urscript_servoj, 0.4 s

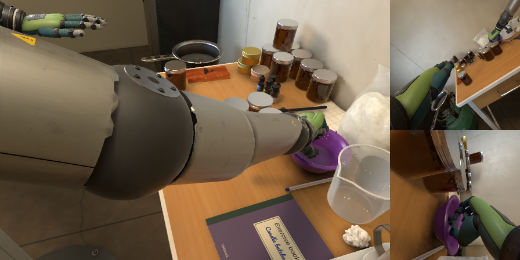R joints 57 13 -90 27 21 -2 13, 773 -191 726, 55 -31 -78, 61 78 13, 0, tips 17 37 107, 20 52 108, 6 45 63, -10 43 56, -22 41 51. L joints -48 56 2 128 -38 -16 82, 362 303 853, 49 -13 -86, -83 22 -50, 30, tips 56 -104 74, 26 -143 97, 4 -153 102, -18 -144 97, -39 -120 88. Camera 314 -427 1181, 36 64 -68, 87 -49 1
servoj([0.9903, 0.2252, -1.5692, 0.4777, 0.3636, -0.0280, 0.2345]) # right
rq_move(255) # right
set_thumb([0.017, 0.037, 0.107]) # right
set_index([0.020, 0.052, 0.108]) # right
set_middle([0.006, 0.045, 0.063]) # right
set_ring([-0.010, 0.043, 0.056]) # right
set_little([-0.022, 0.041, 0.051]) # right
servoj([-0.8434, 0.9769, 0.0421, 2.2358, -0.6677, -0.2751, 1.4392]) # left
rq_move(176) # left
set_thumb([0.056, -0.104, 0.074]) # left
set_index([0.026, -0.143, 0.097]) # left
set_middle([0.004, -0.153, 0.102]) # left
set_ring([-0.018, -0.144, 0.097]) # left
set_little([-0.039, -0.120, 0.088]) # left

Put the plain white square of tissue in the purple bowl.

servoj([1.0810, 0.1841, -1.9017, 0.4570, 0.5668, -0.0672, 0.3230]) # right
set_thumb([0.018, 0.043, 0.104]) # right
set_index([0.020, 0.046, 0.106]) # right
set_little([-0.021, 0.041, 0.051]) # right
servoj([-0.8436, 0.9771, 0.0416, 2.2369, -0.6679, -0.2764, 1.4387]) # left
rq_move(177) # left
set_thumb([0.056, -0.103, 0.075]) # left
set_index([0.026, -0.143, 0.098]) # left
set_middle([0.005, -0.153, 0.102]) # left
set_little([-0.040, -0.123, 0.085]) # left
